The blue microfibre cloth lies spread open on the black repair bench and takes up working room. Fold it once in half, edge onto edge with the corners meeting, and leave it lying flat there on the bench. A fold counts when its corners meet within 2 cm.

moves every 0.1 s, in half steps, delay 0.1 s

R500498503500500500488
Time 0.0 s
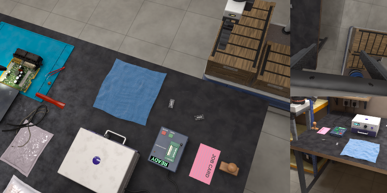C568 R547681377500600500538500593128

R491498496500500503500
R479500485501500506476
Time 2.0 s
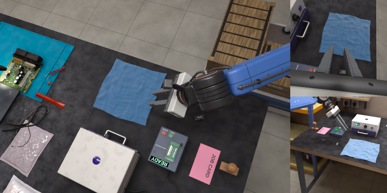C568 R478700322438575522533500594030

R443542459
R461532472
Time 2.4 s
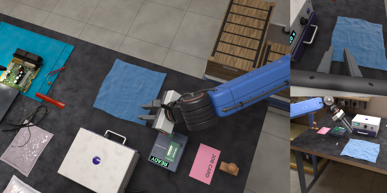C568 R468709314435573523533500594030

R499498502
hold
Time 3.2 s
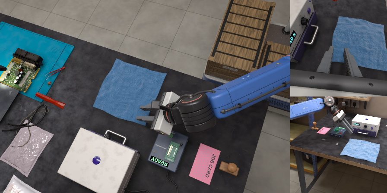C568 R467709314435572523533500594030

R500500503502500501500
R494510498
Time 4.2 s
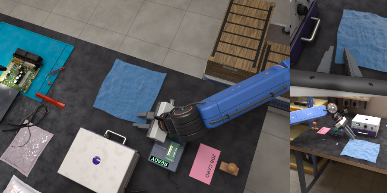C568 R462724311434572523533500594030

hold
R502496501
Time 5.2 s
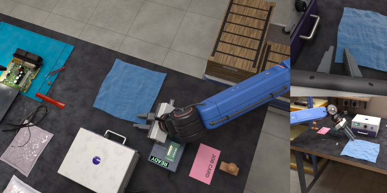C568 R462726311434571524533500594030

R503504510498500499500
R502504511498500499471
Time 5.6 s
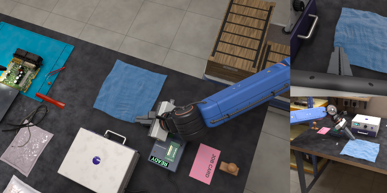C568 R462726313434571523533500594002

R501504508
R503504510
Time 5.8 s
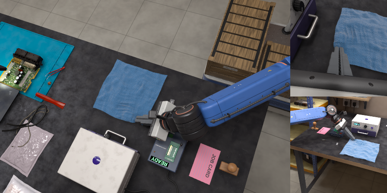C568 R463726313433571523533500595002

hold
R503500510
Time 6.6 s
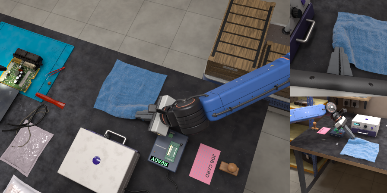C568 R464719316434571523533500594002

R504484508
hold
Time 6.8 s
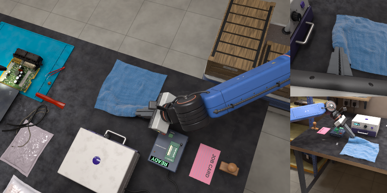C568 R464717317434571523533500594002

hold
hold
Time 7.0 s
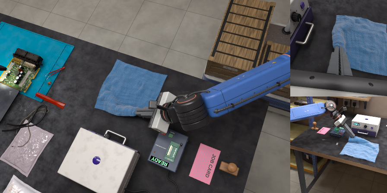C568 R464717317434571523533500594002

R500496503
R499496504
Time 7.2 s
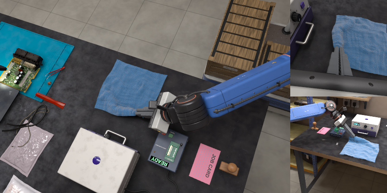C568 R464717317434571523533500594002

R498490516497500500500
R496482529493502502500
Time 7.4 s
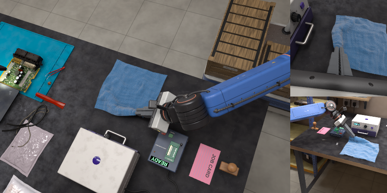C568 R464717318434571523533500594002

R501474553486502505500
R507474572484502505500
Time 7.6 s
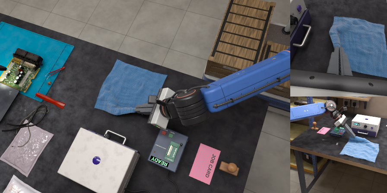C568 R464715321433571522534503594002

R518478587481502506500
R527490589478502506500
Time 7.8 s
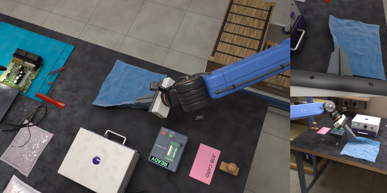C568 R465712329432571518534510594002

R538498587478502506500
R544510586480502507500
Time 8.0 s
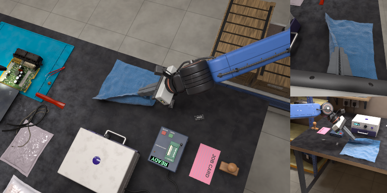C568 R468712339430570513535518592002

R547522579481502506500
R550528571481502506500
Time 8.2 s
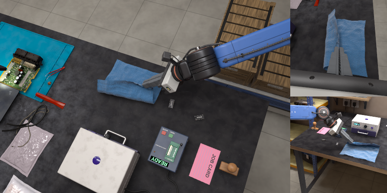C568 R472714347428569508534525590002

R546532559482502504500
R540532547485504504500
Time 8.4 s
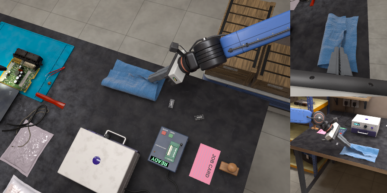C568 R477717354426567504534532588002

R532530531492502501500
R524522522497500500512
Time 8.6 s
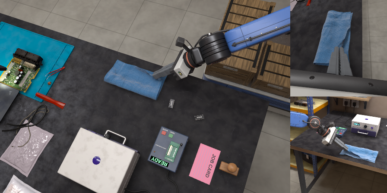C568 R481721358425566502535537586002

R513512512
R505504506
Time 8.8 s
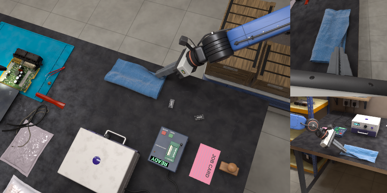C568 R483723360425566501534537586002

hold
hold
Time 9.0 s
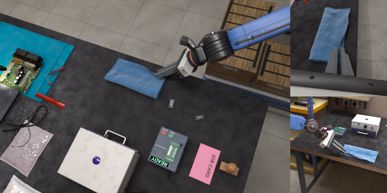C568 R484723360425566501534537586014

hold
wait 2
R507500508512500494500
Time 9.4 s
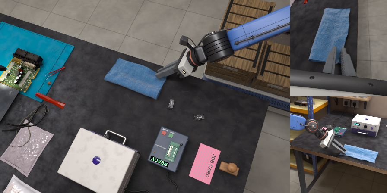C568 R484723360425566501534537586014

R514504515525500489500
R517504517534500488500
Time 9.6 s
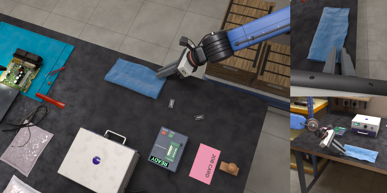C568 R485724361427568505535532588014

R520504520534502488500
R521500523523502492500
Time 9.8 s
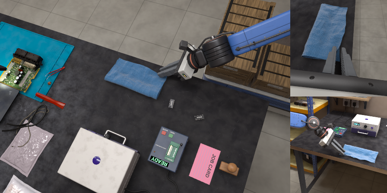C568 R486724362430570513536519591014

R525494523511500495500
R535480520504500498500
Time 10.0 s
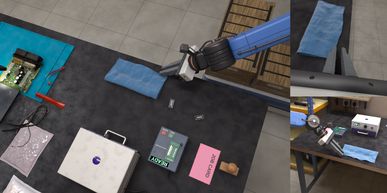C568 R489725364432571519537511592014

R545464513501500498540
R555442503500500500540
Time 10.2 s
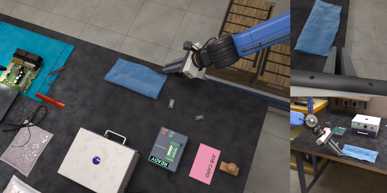C568 R493722366432571519537510592014

R560426496500500500540
R560416489500502500540
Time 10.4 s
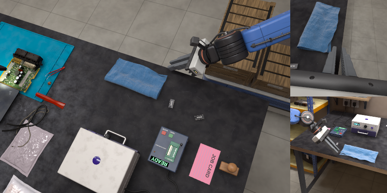C568 R498716366432571519537510592014

R551416488498502499540
R540432489498500499540
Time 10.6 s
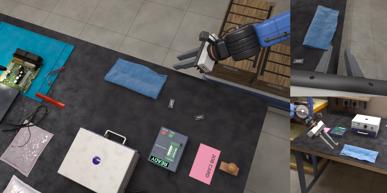C568 R505708365432571520538510592049

R528452493501500498540
R514474498501500498540
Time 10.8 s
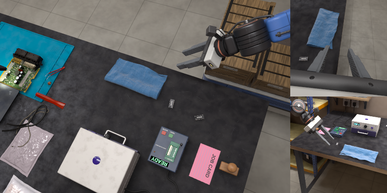C568 R508701364432571519537511592054

R503490500500500500540
R499496502500500500540
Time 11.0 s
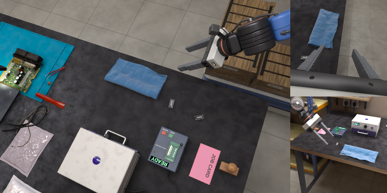C568 R509699363433571520537510592093

R499498502500500500534
hold
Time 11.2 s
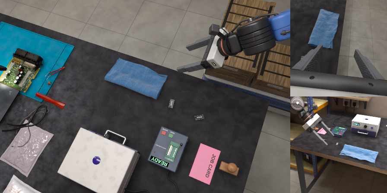C568 R509699363433571520537510592094

R500498503
hold
